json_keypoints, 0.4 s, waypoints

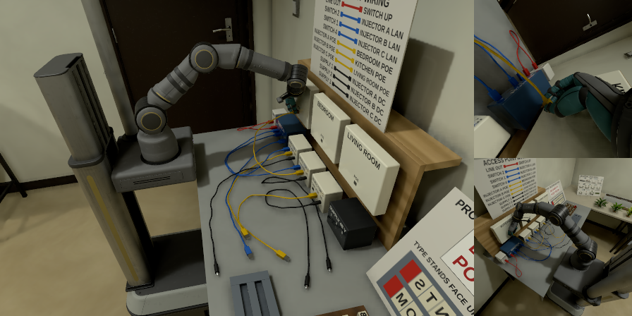R 594 88 912, 26 2 -97, -5 100 1, 6, tips 10 31 104, 22 48 105, 5 51 107. Base. Camera 231 -940 1455, 9 81 -58, 98 -16 -7
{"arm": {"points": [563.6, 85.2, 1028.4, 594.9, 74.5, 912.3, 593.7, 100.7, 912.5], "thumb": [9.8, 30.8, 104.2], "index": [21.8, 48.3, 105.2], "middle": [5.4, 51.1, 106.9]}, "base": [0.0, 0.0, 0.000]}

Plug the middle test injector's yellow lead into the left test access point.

{"arm": {"points": [564.8, 85.9, 1028.6, 594.6, 74.1, 912.2, 593.4, 100.5, 912.2], "thumb": [8.8, 29.6, 103.7], "index": [20.8, 49.6, 104.9], "middle": [5.3, 51.6, 106.8]}, "base": [0.8, 0.0, 0.000]}
